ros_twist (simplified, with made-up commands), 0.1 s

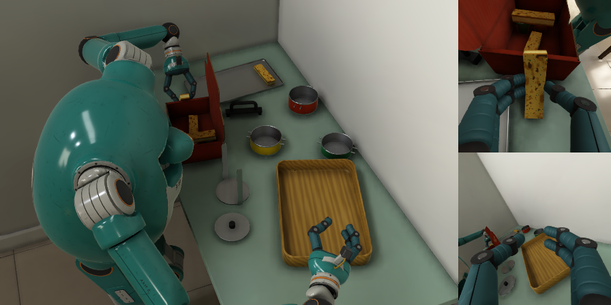R 534 -238 1089, 25 97 -7, 90 -26 -36, 30, tips 0 -24 145, 12 23 147, -12 23 147. L 100 512 826, 22 -73 -65, -95 -30 1, 25, tips 0 22 146, 12 -21 147, -12 -21 147. Base. Camera 350 -1047 2151, -4 70 -71, 100 4 -2

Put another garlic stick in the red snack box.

right_twist: {linear: {x: 0.000, y: 0.000, z: 0.000}, angular: {x: 0.00, y: 0.00, z: 0.00}}
right_gripper: {position: 0.030}
right_thumb: {thumb_x: 0.000, thumb_y: 0.000, thumb_z: 0.000}
right_index: {index_x: 0.000, index_y: 0.000, index_z: 0.000}
right_middle: {middle_x: 0.000, middle_y: 0.000, middle_z: 0.000}
left_twist: {linear: {x: 0.000, y: 0.000, z: 0.025}, angular: {x: 0.00, y: 0.00, z: 0.00}}
left_gripper: {position: 0.022}
left_thumb: {thumb_x: 0.000, thumb_y: 0.000, thumb_z: 0.000}
left_index: {index_x: 0.000, index_y: 0.000, index_z: 0.000}
left_middle: {middle_x: 0.000, middle_y: 0.000, middle_z: 0.000}
cmd_vel: {linear: {x: 0.000, y: 0.000}, angular: {z: 0.00}}
